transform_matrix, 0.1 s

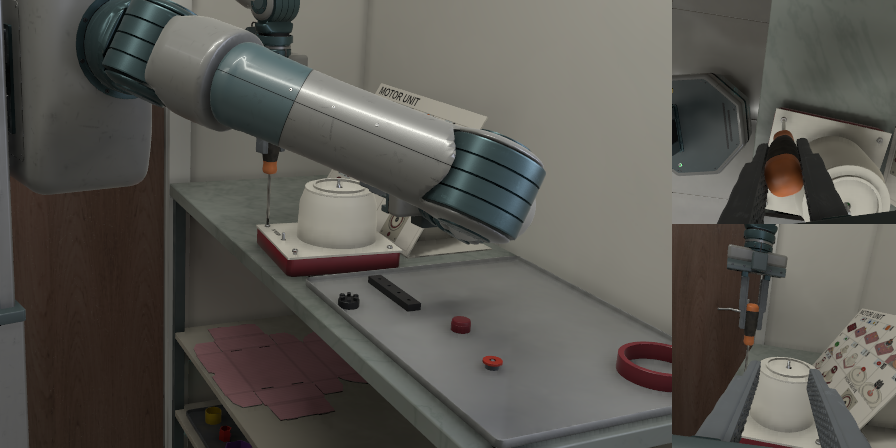R 520 -138 198, 19 98 -5, 98 -19 0, 50. L 493 159 196, 0 -1 -100, 100 9 0, 29. Base. Camera -429 -1273 554, 58 76 -28, 81 -59 5
right matrix: 0.010 0.981 0.194 0.520 0.050 -0.195 0.980 -0.138 0.999 0.000 -0.051 0.198; gripper: 0.050
left matrix: -0.093 0.996 0.004 0.493 0.996 0.093 -0.005 0.159 -0.006 0.003 -1.000 0.196; gripper: 0.029
base: 0.000 0.000 0.000

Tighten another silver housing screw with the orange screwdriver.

right matrix: 0.011 0.981 0.194 0.520 0.050 -0.194 0.980 -0.138 0.999 -0.001 -0.051 0.198
left matrix: 0.532 0.847 -0.001 0.492 0.847 -0.532 -0.006 0.161 -0.005 0.002 -1.000 0.192; gripper: 0.019
